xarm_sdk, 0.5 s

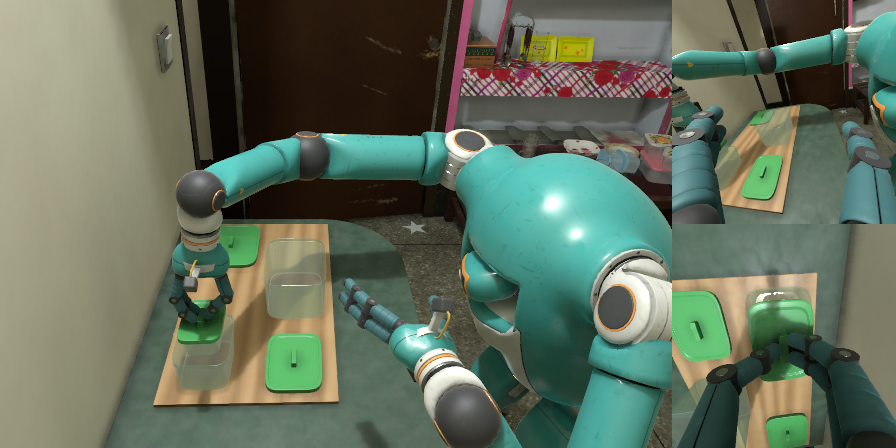R 644 -111 938, 9 -3 -100, 95 -29 10, 5, tips 0 -11 144, 12 12 146, -12 12 146. L 376 77 1053, -6 -100 -7, -95 8 -30, 126, tips 0 75 145, 12 -74 147, -12 -74 147. Base. Camera 675 637 1578, -29 -79 -53, -94 33 3
right.set_servo_cartesian([644.5, -110.8, 938.4, 174.5, -0.1, 73.3])
right.set_gripper_position(35)
right.move_thumb(0.0, -10.7, 144.2)
right.move_index(11.5, 11.5, 146.4)
right.move_middle(-11.5, 11.5, 146.4)
left.set_servo_cartesian([376.4, 76.9, 1052.9, -103.0, -72.0, -171.2])
left.set_gripper_position(850)
left.move_thumb(0.0, 75.2, 145.4)
left.move_index(11.5, -74.1, 146.5)
left.move_middle(-11.5, -74.1, 146.5)
base.move(0.0, 0.0, 0.0)

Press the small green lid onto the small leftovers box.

right.set_servo_cartesian([645.3, -110.5, 880.2, 173.8, 0.1, 73.4])
right.set_gripper_position(0)
right.move_thumb(0.0, -6.3, 142.3)
right.move_index(11.5, 7.9, 145.7)
right.move_middle(-11.5, 8.1, 145.5)
